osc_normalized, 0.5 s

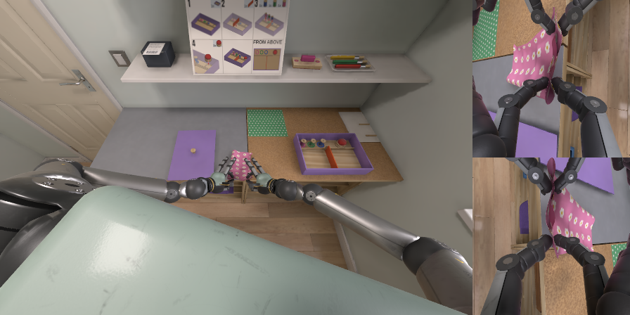R 446 70 92, 28 70 -66, 76 27 60, 0, tips 0 -7 146, 23 98 133, 0 10 147, -23 97 134. L 422 153 93, 64 -37 -67, -76 -25 -59, 0, tips 0 8 145, 23 -97 134, 0 -9 147, -23 -98 133. Base. Head 19 57. Camera 120 24 799, 51 17 -84, 32 -95 0

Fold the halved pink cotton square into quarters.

[-0.058, -0.019, 0.366, -0.070, 0.200, 0.004, 1.00, 0.000, 0.000, 0.000, 0.000, -0.042, 0.031, 0.000, 0.000, 0.000, 0.000, -0.050, 0.032, -0.050, -0.021, 0.369, -0.082, 0.199, 0.008, 1.00, 0.000, 0.000, 0.000, 0.000, 0.050, 0.032, 0.000, 0.000, 0.000, 0.000, 0.064, 0.040, 0.000, 0.000, 0.000, 0.000, 0.000]
